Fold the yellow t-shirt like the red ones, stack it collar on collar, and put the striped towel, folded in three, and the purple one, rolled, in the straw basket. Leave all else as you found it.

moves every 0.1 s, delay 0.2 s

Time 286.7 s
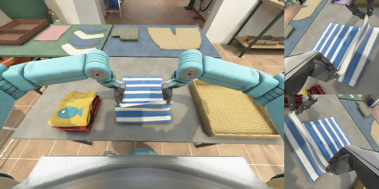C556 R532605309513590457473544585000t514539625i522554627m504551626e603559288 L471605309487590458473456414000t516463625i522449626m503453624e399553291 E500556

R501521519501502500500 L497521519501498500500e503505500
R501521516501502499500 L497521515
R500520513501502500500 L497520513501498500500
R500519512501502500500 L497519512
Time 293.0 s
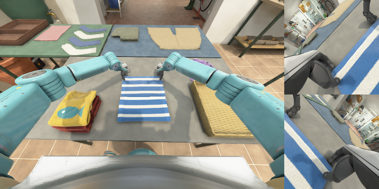C556 R533629374500600495486505599034t515522625i521572625m504572625e581567296 L468629374499600495486495401035t515478624i521428625m504428625e419563298 E500556

R500501500 L500501500
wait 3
Rt500506500i500495500m500495500 Lt500496500i500504500m500505500
R500501499 L500500499
R500501498t500506500i500495500m500494500 L500501498m500505499
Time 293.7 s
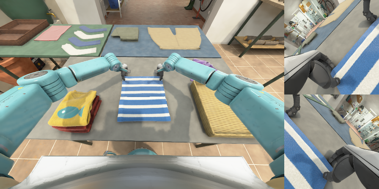C556 R533629375500600495486505599034t515522625i521572625m504572625e580567296 L468630374499600495486495401035t515478624i521428625m504428625e420563298 E500556

R500501498t500506500i500495500m500494500 L500501498t500496500i500504500m500506499
R500501498t500506500i500495500m500494500 L500501498i500504500m500505500
R500502498t500506500i500495500m500494500 L500500498t500497500
R500502498t500507500i500494500m500494500 L500500498t500496500i500504500m500504500
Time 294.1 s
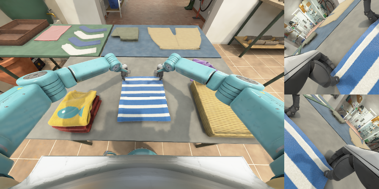C556 R532629374500600495486505599022t515528625i521565626m504564626e581567296 L468630374499600495486495401025t515474624i521433625m505435625e420563297 E500556

Rt500507499i500494500m500494500 Li500504500m500505500
R500502498t500508499i500494500m500494500 L500501499t500496500i500504500m500505500
Rt500508499i500494499m500494499 L500501498t500496500i500504500m500505500
R500502498i500493499m500494499 L500501498t500496500i500504500m500505500
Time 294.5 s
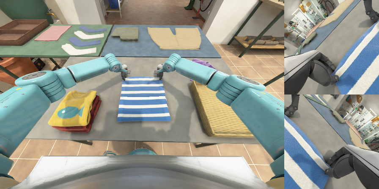C556 R533629373500600495486505599010t515533625i521559626m504557626e582567296 L468630373499600495487495401016t515470624i521438625m505440625e419563297 E500556

R500502498t501501499i500493499m500494499 L500501498t500496500i500504500m500505500
Rm500494500 Lt500496500i500505500m500505500
Ri500493499m500494499 Lt500495500i500505500m500505500
Ri500494499 Lt500495500i500505500m500505500
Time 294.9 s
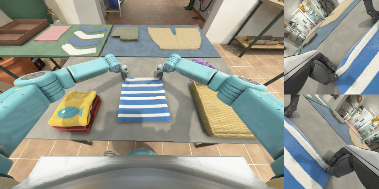C556 R532629373500600496486504599003t514536625i521554626m504552626e582567295 L468630372499600495486495401007t515466624i521442625m505446626e418564297 E500556

Rt500502500i500494499m501496499 Lt500494500i500506500m500506500
Rt502516495i498490496m501494497 Li500506499
Rt504530488i497482491m501489494 Lt500498499i500508498
Rt505540480i497475486m501485491 Lt501487496i499509497m500506497
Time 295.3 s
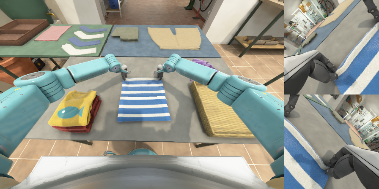C556 R532629373500600496486504599001t515533625i522550626m504549626e582567295 L468629372499600495486495401002t515465625i521446627m504450627e418563297 E500556

Ri497475486m502486492 Lt503473490i498517493m501511494
Lt505460481i497524488m501515491
R501501499t505538480 L499500500t506457478i497526486m501516490
R500498499m501486492 L500498499
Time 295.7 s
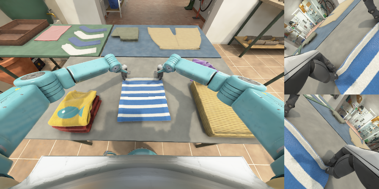C556 R532629372500600495486505599000t515536624i521550626m504548625e582567295 L468629372499600495486495401000t515464625i521449626m506451627e418563297 E500556

R500494498t505538480 L500494498501500500500m501514491
R500489497501500500500i497474486 L500489497i497526486e493492500
R500484495 L500484496m501506496
R500481493502499500500 L500481493502501500500
